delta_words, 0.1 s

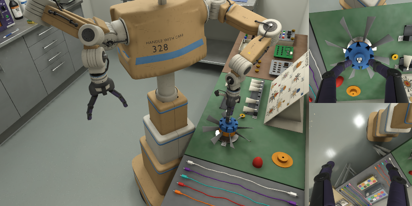R -233 643 756, 0 100 0, 91 0 43, 126, tips 0 -74 146, 0 74 147. L 309 894 949, 0 100 0, 46 0 89, 40, tips 0 28 146, 0 -29 147. Base. Camera 1809, -5 63 77, 100 8 0

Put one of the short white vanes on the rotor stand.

R right 0 tipaway 0 L right 13 up 23 away 19 tipaway 1 cw 8 close 20t500491500i500510500 B500500500
